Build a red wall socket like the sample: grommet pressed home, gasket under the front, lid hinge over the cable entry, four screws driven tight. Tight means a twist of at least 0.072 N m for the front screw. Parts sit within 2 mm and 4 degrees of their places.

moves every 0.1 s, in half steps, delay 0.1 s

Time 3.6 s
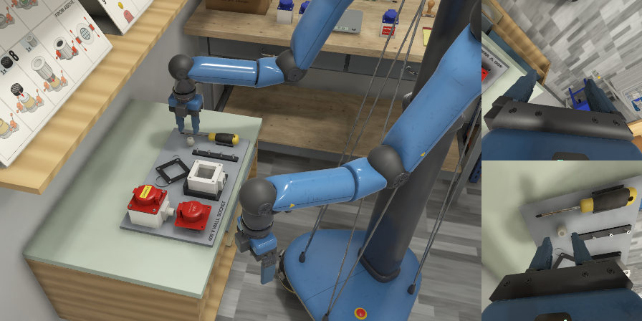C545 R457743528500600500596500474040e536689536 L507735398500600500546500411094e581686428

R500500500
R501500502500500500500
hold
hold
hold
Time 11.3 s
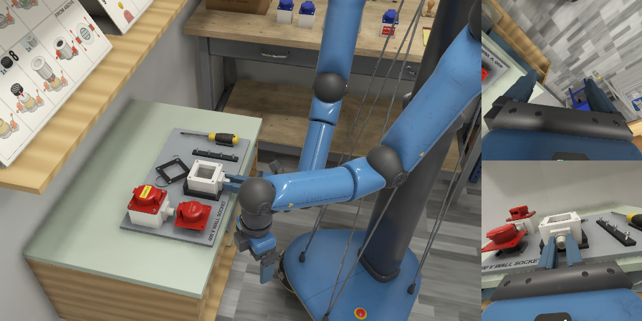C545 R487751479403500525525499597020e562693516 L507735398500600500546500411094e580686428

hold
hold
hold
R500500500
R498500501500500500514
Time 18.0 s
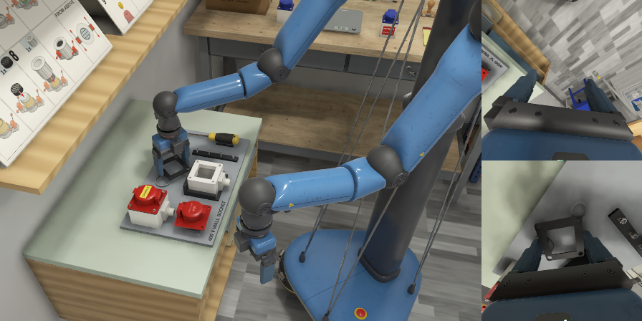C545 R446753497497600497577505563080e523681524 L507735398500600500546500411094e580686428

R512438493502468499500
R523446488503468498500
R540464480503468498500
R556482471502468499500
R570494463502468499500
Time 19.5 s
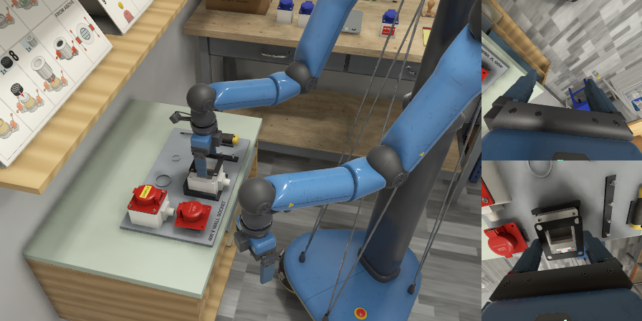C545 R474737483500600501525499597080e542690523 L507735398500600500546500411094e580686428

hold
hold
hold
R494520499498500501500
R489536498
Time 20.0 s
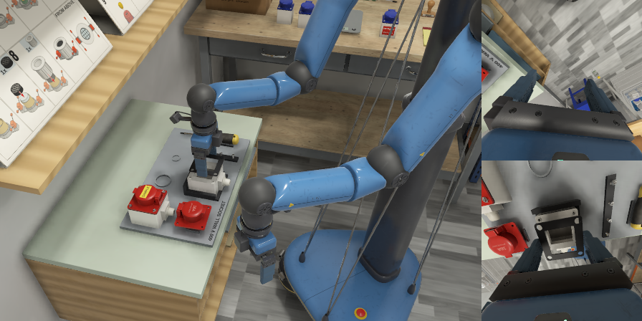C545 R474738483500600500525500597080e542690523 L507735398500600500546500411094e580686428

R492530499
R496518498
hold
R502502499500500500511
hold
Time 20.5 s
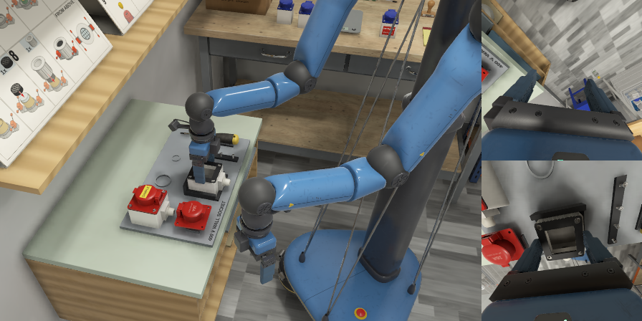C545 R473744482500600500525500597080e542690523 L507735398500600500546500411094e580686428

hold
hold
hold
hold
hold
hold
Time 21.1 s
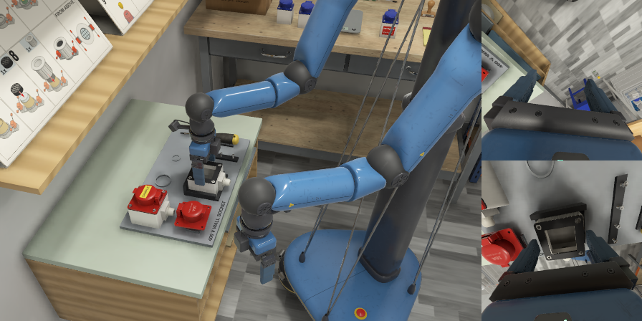C545 R473744482500600500525500597091e542690523 L507735398500600500546500411094e580686428

hold
hold
R501488502
R500476500
R498466487
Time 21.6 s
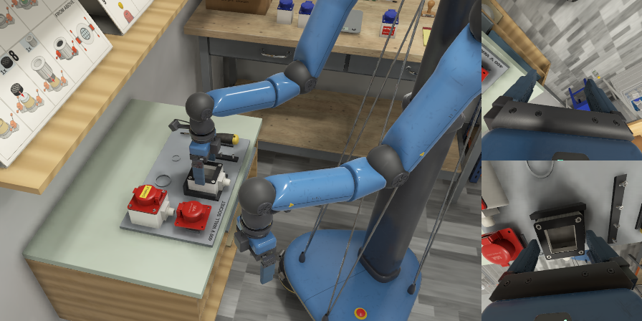C545 R473743482500600500525500597091e542690523 L507735398500600500546500411094e580686428

R495464469500500500484
R489482441500498500500
R484502417500496500500
R483508406500494500500
R483506403
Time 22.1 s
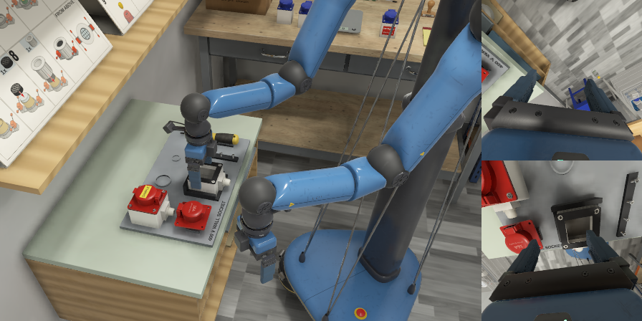C545 R471737470500600500523500597087e536686516 L507735398500600500546500411094e580686428

R484504407500496500500 L500500500
R485504419
R491502447498498501500
R496500478
R498498494
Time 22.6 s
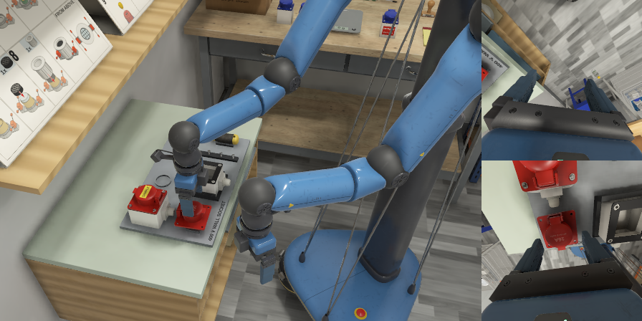C545 R466739448500600501520499598075e526674500 L507735398500600500546500411094e580686428

hold
hold
hold
hold
R501532502
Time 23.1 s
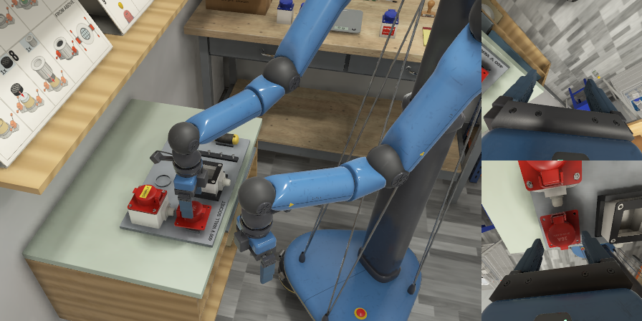C545 R466739447500600500520500598075e526673500 L507735398500600500546500411094e580686428

R500558503
R500552503
R500532500
R500516500
hold
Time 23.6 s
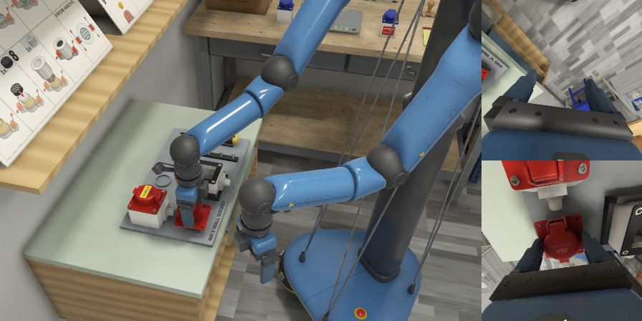C545 R466750447500600500520500598075e524672499 L507735398500600500546500411094e580686428

R500500500
R500500500500500500460
R500500500500500500460
R500500500500500500460
R501500502500500500460
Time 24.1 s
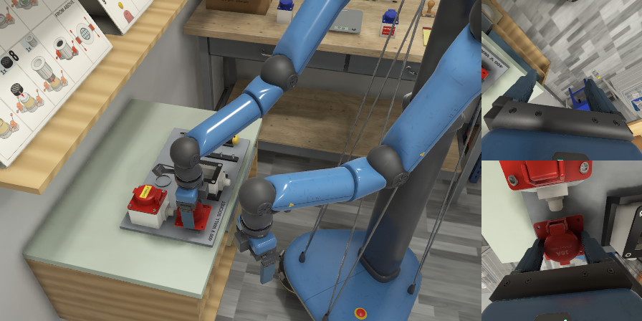C545 R466750447500600500520500598066e524671498 L507735398500600500546500411094e580686428

R501500502500500500490
R500500500500500500490
R500494500500502500490
R500468500500512500500
R501442502500524500500
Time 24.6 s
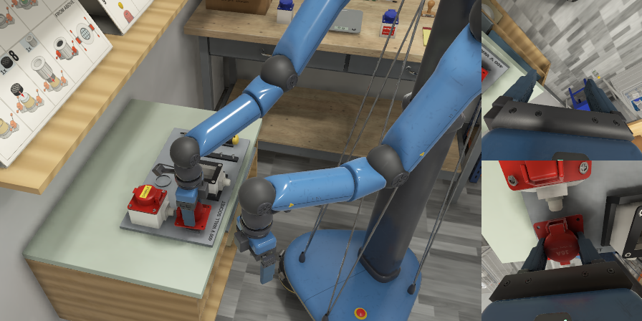C545 R466750447500600500520500598058e524671499 L507735398500600500546500411094e580686428

R502448503500530500500
R503470508500534500500
R503484510500536500500
R500486510500536500500
R500488510499536498500
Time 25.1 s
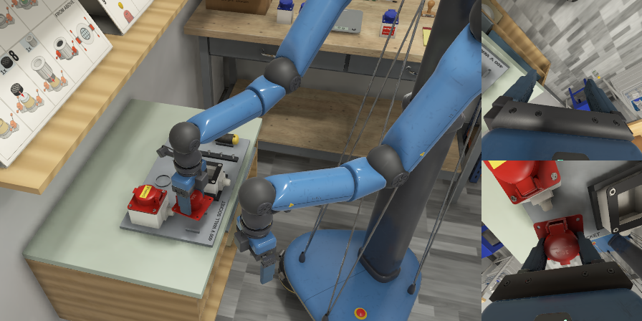C545 R466740449499600500548500588058e527675501 L507735398500600500546500411094e580686428

R502490509499536498500
R502490509502536499500
R502488509502536499500
R503488510500534500500
R501490512500534500500
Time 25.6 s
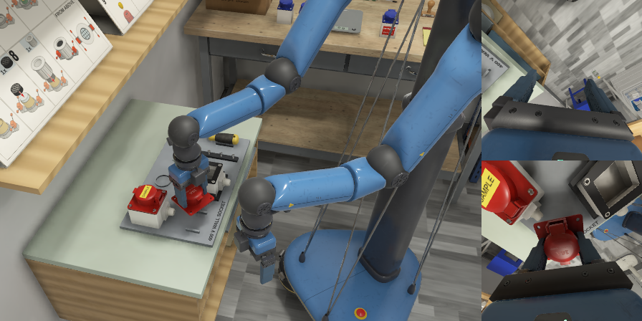C545 R467737451501600500575499566058e527676503 L507735398500600500546500411094e580686428

R501490512500536500500
R503490510500536500500
R504492512500536500500
R502492513500536500500
R502492513500536500500
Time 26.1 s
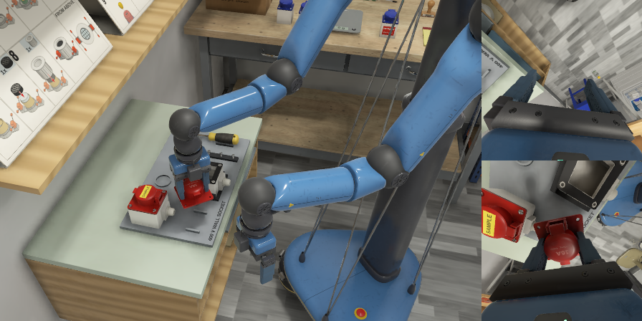C545 R467734454500600500593500536058e529678505 L507735398500600500546500411094e580686428

R502494513500534500500
R502496513501534502500
R501496514502536499500
R502496516500536500500
R502496516500536500500
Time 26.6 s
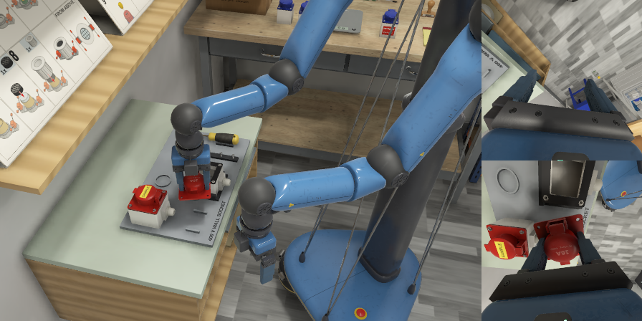C545 R468733457500600500600500506058e530680507 L507735398500600500546500411094e580686428

R503498515500536500500
R503500515500536500500
R503500518500536500500
R502498516500534500500
R503500518500534500500
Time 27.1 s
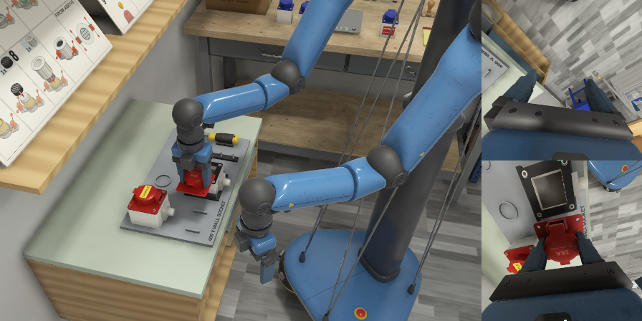C545 R468733462500600500594500467058e532682510 L507735398500600500546500411094e580686428

R503500518500536500500
R503498518500536500500
R502498516500536500500
R502500516500536500500
R503500518500536500500
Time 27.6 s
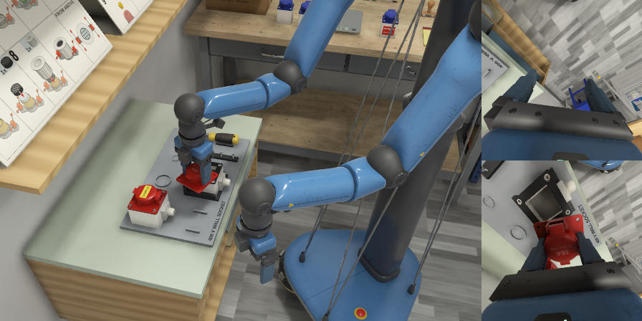C545 R469733467500600500578500437058e533684513 L507735398500600500546500411094e580686428

R503498518500534500500
R503498518500534500500
R503500518502536499500
R502500516500536500500
R502498516500536500500
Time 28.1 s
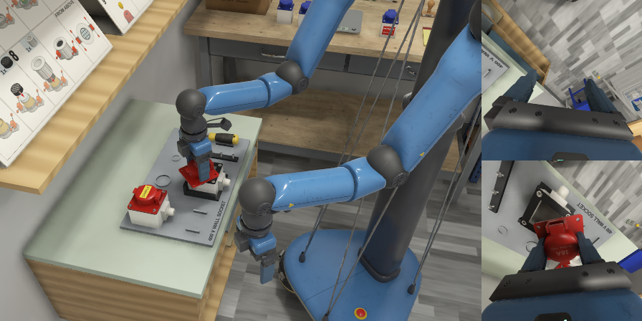C545 R469733472500600500551500414058e535685516 L507735398500600500546500411094e580686428

R503498518500536500500
R503498518500536500500
R503500518500534500500
R502500516500534500500
R502498516500536500500
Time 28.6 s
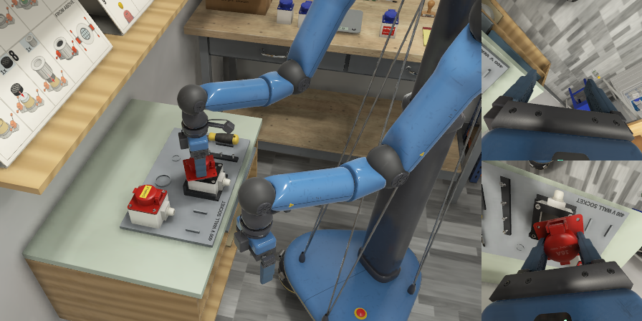C545 R470733477500600500519500402058e537687519 L507735398500600500546500411094e580686428

R503498518500536500500
R503500518500536500500
R502500516500534500500
R502498513500530500500
R502498509500520500500
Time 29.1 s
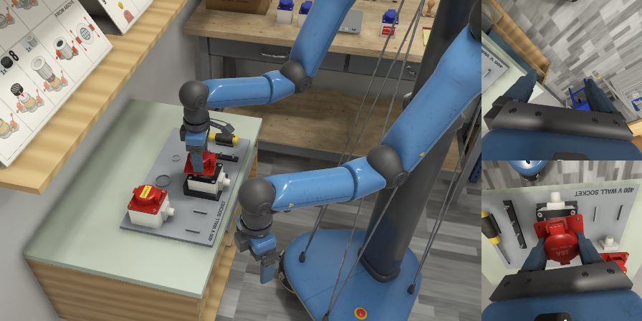C545 R470733481500600500484500401058e538688521 L507735398500600500546500411094e580686428

R501500504
R501500502500502500500
hold
hold
hold
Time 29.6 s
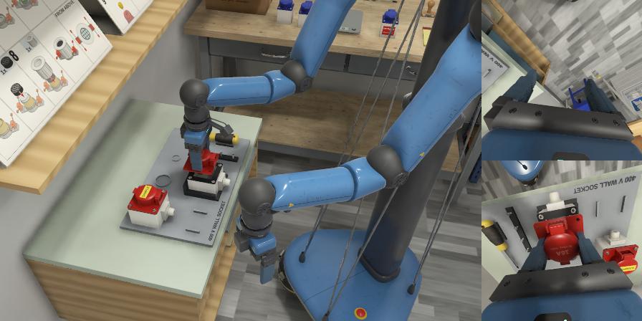C545 R470733482500600500475500403058e539689522 L507735398500600500546500411094e580686428

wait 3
R510498500500502500500
R516500501
R513508501
R506512501
R500518500
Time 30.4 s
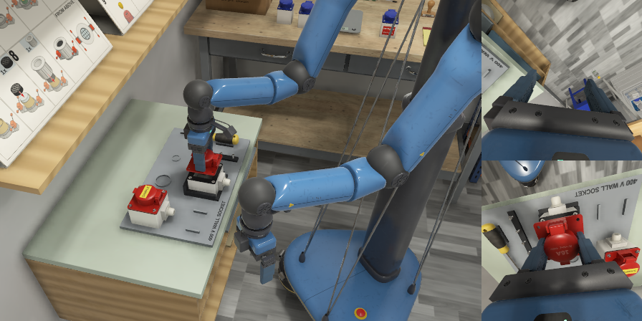C545 R473735483500600500474500403058e541689522 L507735398500600500546500411094e580686428

R500522500
R500520500
R500516500
R503512500
R502508499
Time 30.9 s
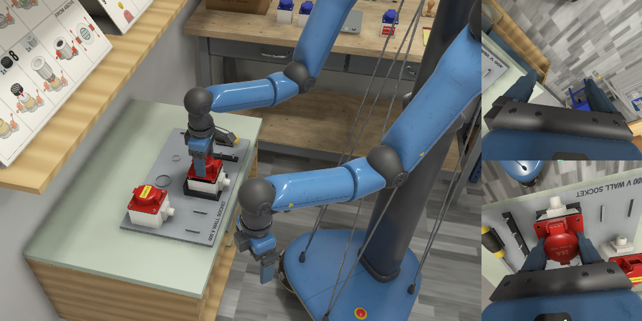C545 R473740483500600500474500403058e541690523 L507735398500600500546500411094e580686428

R500508500
R500508500
R501506502
hold
hold
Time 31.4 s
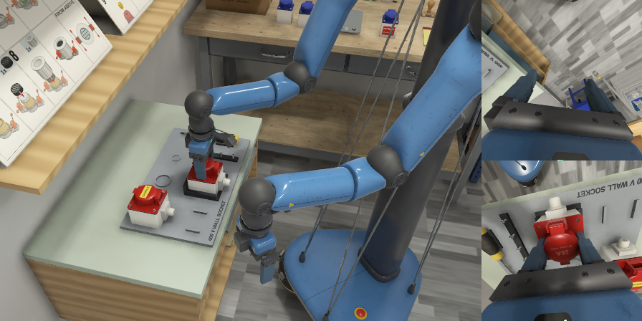C545 R473742482500600500474500403058e541690523 L507735398500600500546500411094e580686428

R500500500501500502514
hold
R500500500500500500500
hold
hold
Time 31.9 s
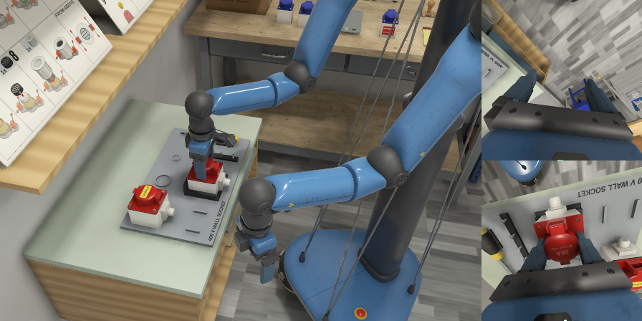C545 R473742483500600500474500403066e541690523 L507735398500600500546500411094e580686428

hold
R500484500
R500460500
R500444500
R500442500
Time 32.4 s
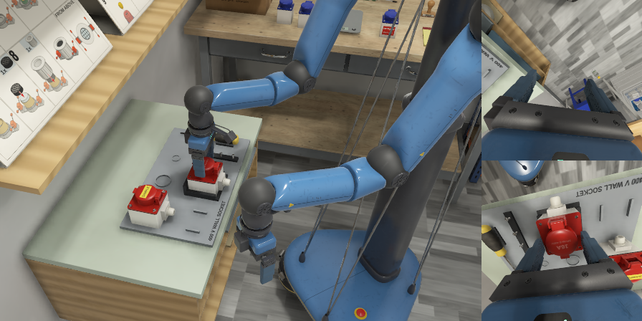C545 R473737482500600500474500403072e541690523 L507735398500600500546500411094e580686428

R503456508500492500460
R508478521500478500460
R511496532500468500460
R511500534500464500500
R511500534502464499500
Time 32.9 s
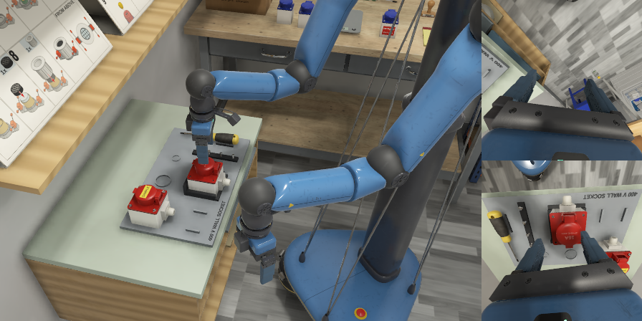C545 R474729487500600500492500400068e542690524 L507735398500600500546500411094e580686428

R511500534502466499460
R511502534500466500471
R512506536500464500500
R514514539500464500500
R512522536500464500500
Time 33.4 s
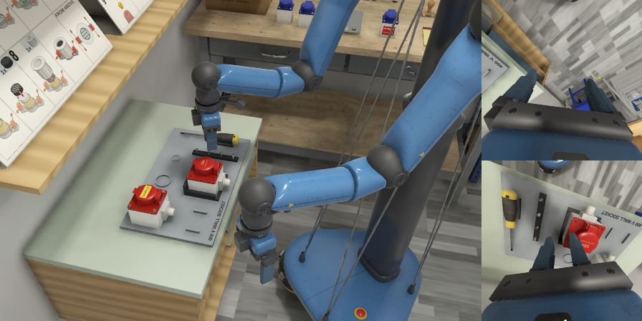C545 R477730497500600500527500404025e547692529 L507735398500600500546500411094e580686428

R511536534500464500500
R513554538502466499500
R512564541500466500500
R511564539500468500500
R510550530501476502500
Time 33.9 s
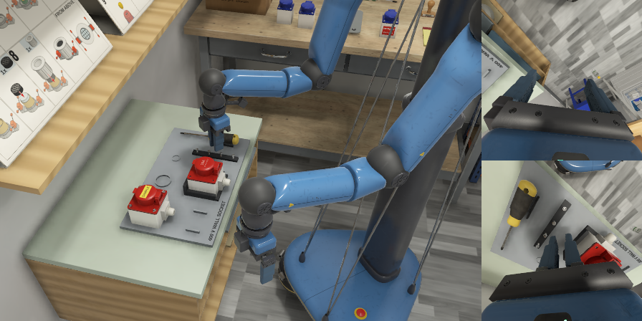C545 R481744508500600500557499418017e554695534 L507735398500600500546500411094e580686428

R505526516501486502500
R503508508
R501502502
R500500500500500500500
hold
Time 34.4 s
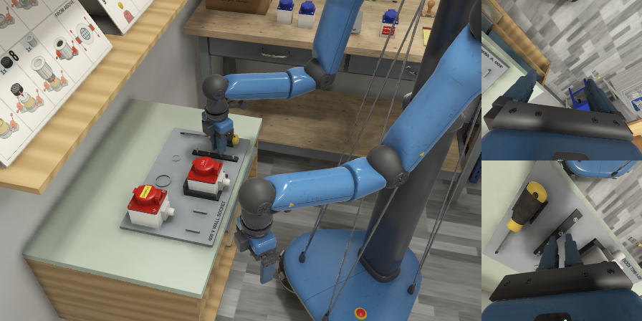C545 R482749511500600500565500424017e558695536 L507735398500600500546500411094e580686428

hold
hold
hold
R502500499
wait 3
R500514500
R500526500
R501524502
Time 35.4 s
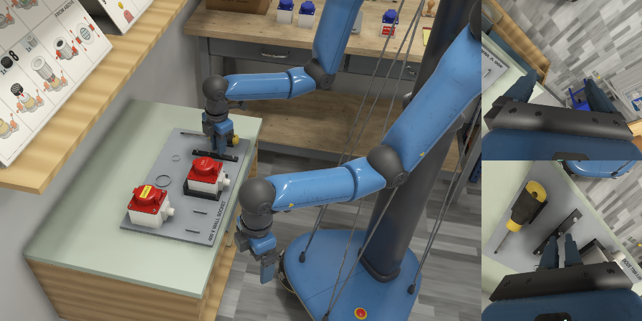C545 R482750511500600500565500424017e558695536 L507735398500600500546500411094e580686428

R501516502
R500508500
R500502500
R500500500
R500500500500500500483
hold
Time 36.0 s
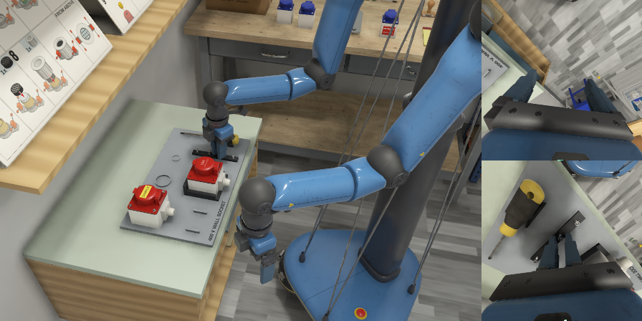C545 R482755511500600500565500424017e558695536 L507735398500600500546500411094e580686428

hold
hold
hold
hold
R500496500
R500480500
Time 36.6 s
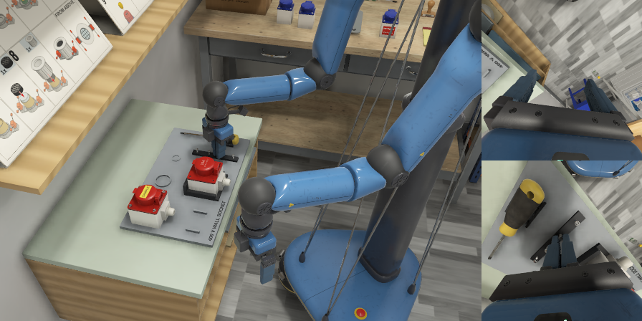C545 R482755511500600500565500424008e558695536 L507735398500600500546500411094e580686428

R502462499500498500500
R501452487500486500500
R498448477500472500500
R498444474500466500500
R500446473500466500500
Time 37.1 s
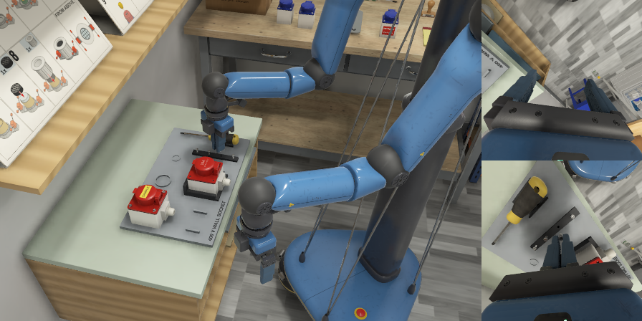C545 R481744509500600500573500431008e556695535 L507735398500600500546500411094e580686428

R497448470500468500500
R496450468499468498500
R499462461499466498500
R497474452500466500500
R497486442500468500500
